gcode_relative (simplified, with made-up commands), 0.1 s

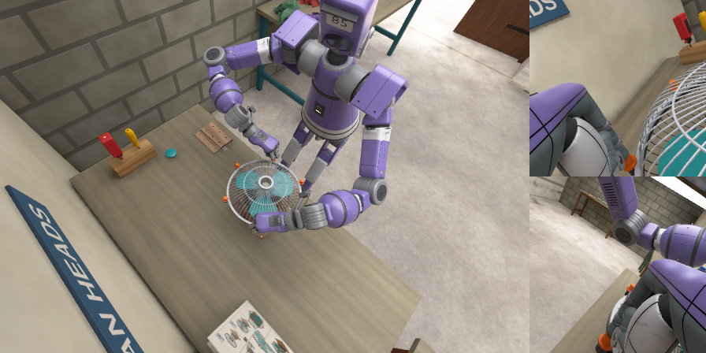R 314 1 204, -15 29 -95, -17 94 31, 0, tips 21 44 80, 17 47 123, 6 43 74, -10 40 67. L 572 163 203, 19 -29 -94, -73 60 -33, 0, tips 21 -44 81, 17 -48 125, 6 -44 75, -10 -40 66. Base. Camera 806 340 1040, -41 -30 -86, -70 71 8

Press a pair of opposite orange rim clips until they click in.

G4 P0
